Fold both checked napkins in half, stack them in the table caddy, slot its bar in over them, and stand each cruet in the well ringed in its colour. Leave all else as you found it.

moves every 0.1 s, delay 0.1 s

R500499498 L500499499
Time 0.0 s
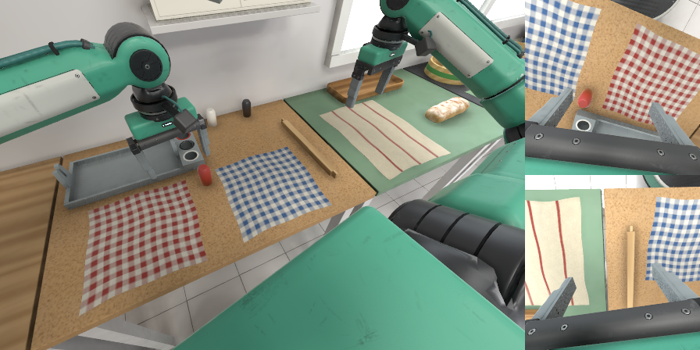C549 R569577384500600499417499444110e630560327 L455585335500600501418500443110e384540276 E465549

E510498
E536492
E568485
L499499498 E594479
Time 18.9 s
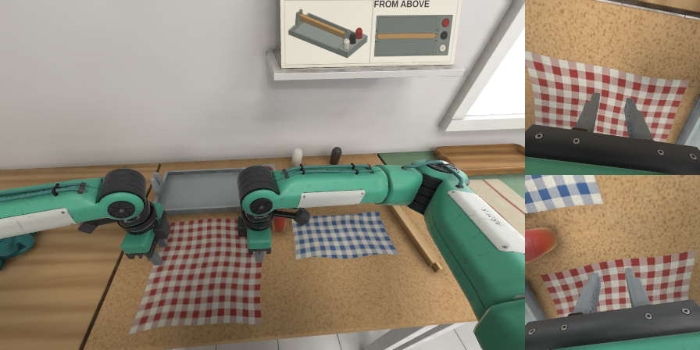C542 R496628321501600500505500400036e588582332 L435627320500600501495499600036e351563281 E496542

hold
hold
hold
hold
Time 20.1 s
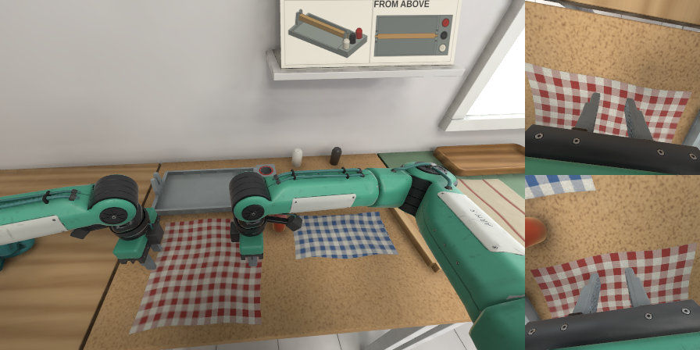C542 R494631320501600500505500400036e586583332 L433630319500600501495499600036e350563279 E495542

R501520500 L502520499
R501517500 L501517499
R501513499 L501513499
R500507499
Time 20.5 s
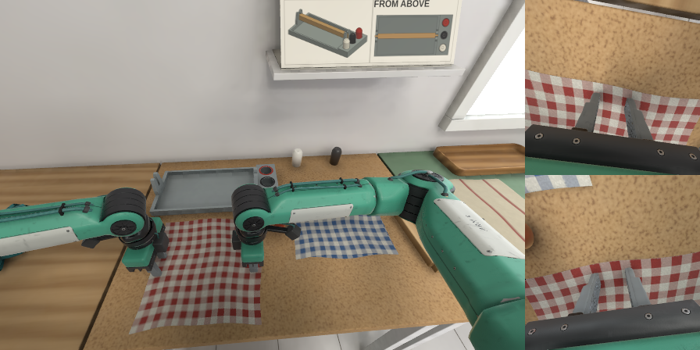C542 R494639320501600500505500400036e586587331 L433638318500600501495499600036e351567280 E495542

L501501499
hold
hold
R500501499500501500492 L501501499500500500492
L501500499
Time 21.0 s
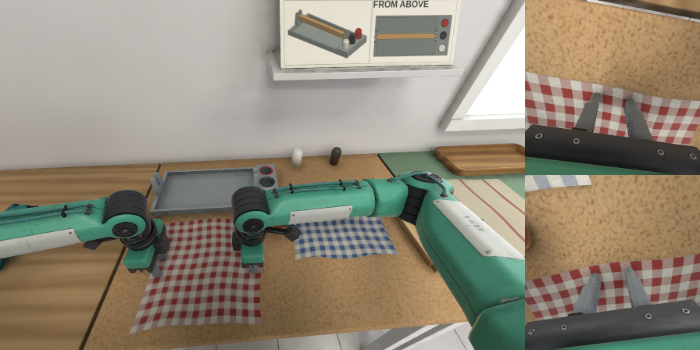C542 R494639320501600500505500400036e586588331 L433639319499600501495499600036e351568280 E495542

L501500499500500500492
R501501499500500500492
L501500499500500500492
R501501499500500500492
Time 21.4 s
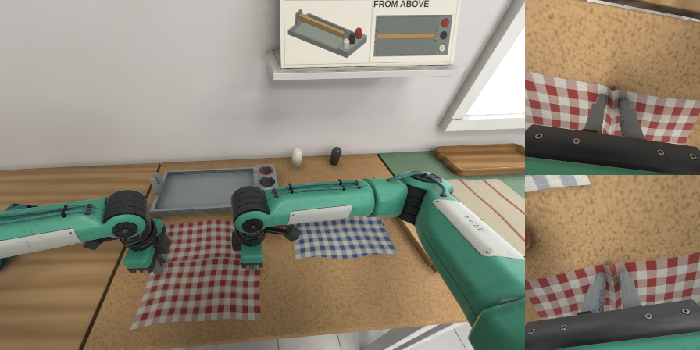C542 R494639320501600500504500400021e586588331 L433639318499600501496499600021e351568280 E495542

L501500499500500500495
R501501499500500501494
L501500499500500500497
R501501499500500500497
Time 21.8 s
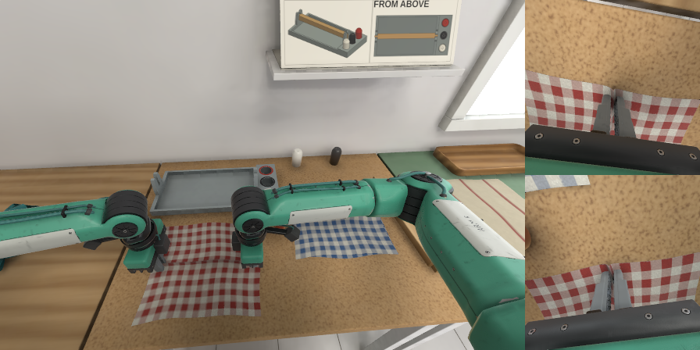C542 R494639320501600500504500400005e586588331 L434639318499600501496499600007e351568280 E495542

L501500499500500500497
hold
R501499499 L501498499
R501493497500500500497 L501492497
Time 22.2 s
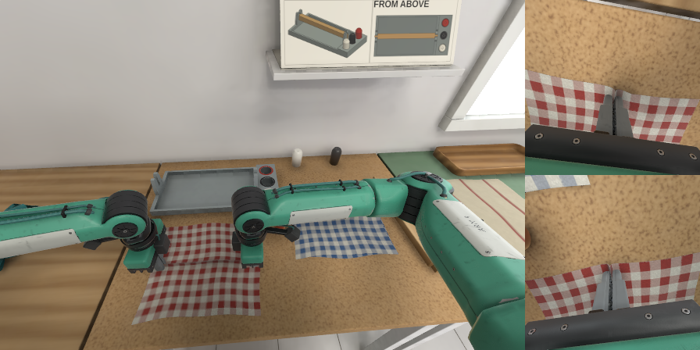C542 R494639320501600500504500400002e586588331 L434639318499600501496499600002e351568280 E495542

R501483495e499489504 L501482495
R501470492 L501470491e497485497
R501461489 L501461489
R501457487 L501457488
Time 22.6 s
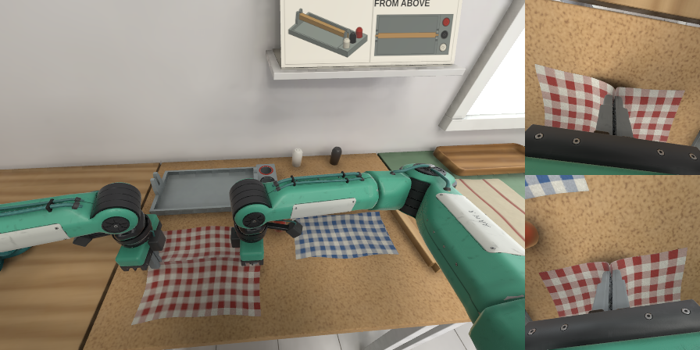C542 R494631317501600500504500400002e586584332 L434630316500600501495499600002e350565279 E495542

R501457487 L501457487
R501457487e496463508 L501457487
R501459488e496459507 L501459488
R501468495e499471504 L501468495
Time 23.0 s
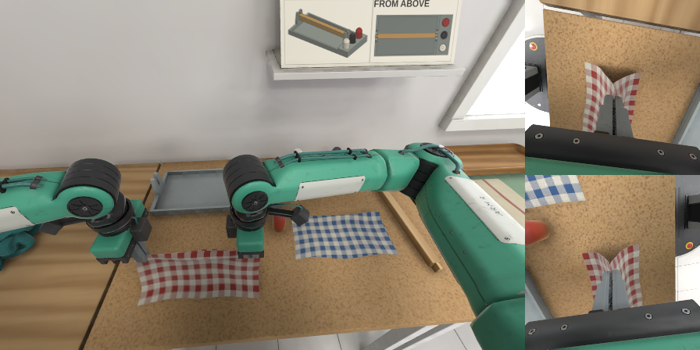C542 R494612312501600500504500400002e583573335 L434612311500600501495499600002e348558276 E495542

R501481504 L501481504e503490504
R501500519 L501500519
R500516531 L500516531
R499528536 L499527536
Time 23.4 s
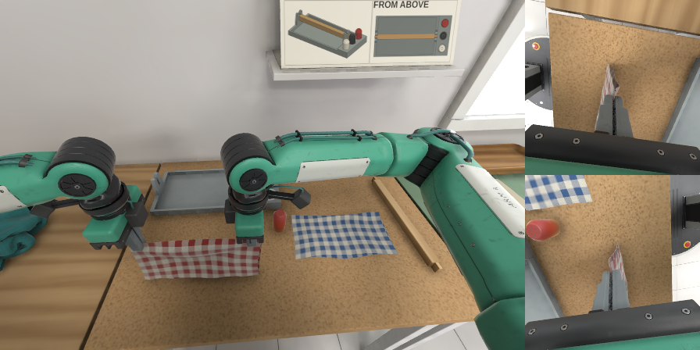C542 R494608317501600500504499400002e583565336 L434607316500600500495500600002e349554278 E495542

R499530536 L499530537
R499530534 L499531534
R500531532 L499530532
R500529529 L500529529e509509514
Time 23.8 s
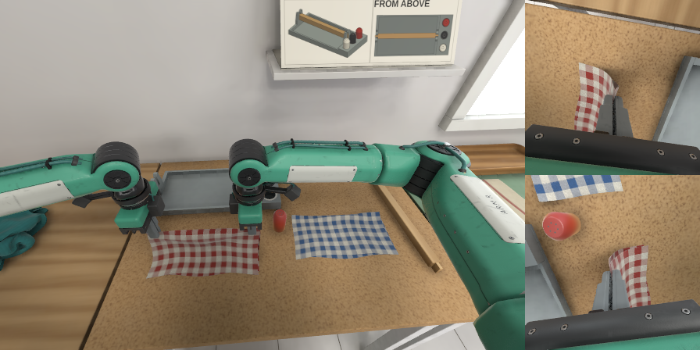C542 R493621332501600499504499400002e586571334 L433620331499600500495500600002e353559283 E495542

R500528525 L500528525
R499525521 L500526521
R500524518 L500524518
R500520514 L500520514
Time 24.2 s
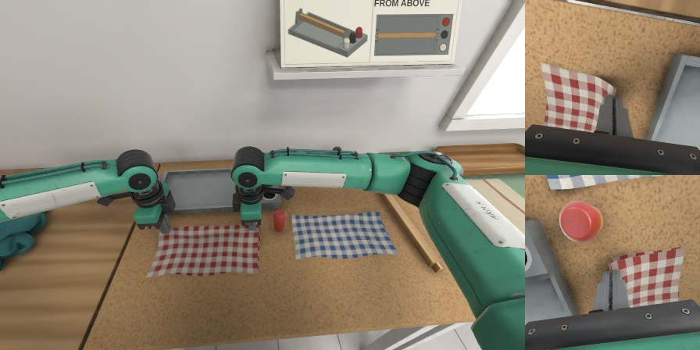C542 R493633342501600499504499400002e585577333 L432632341499600500496500600002e357564289 E495542

R500516510 L500516510
R500509505 L500508505
L501502501
hold
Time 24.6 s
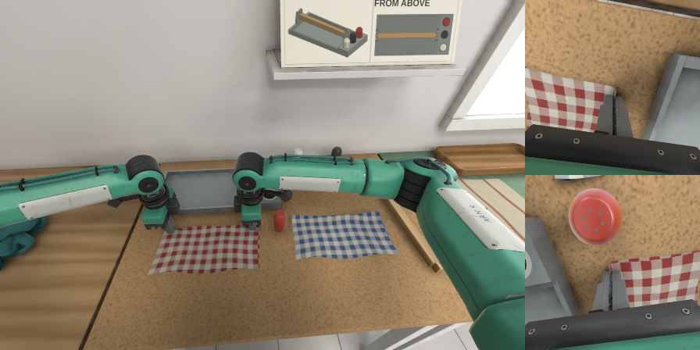C542 R493638346501600500504500400002e585580333 L432638345499600501496499600002e359567291 E495542

hold
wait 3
L502499500
hold
hold
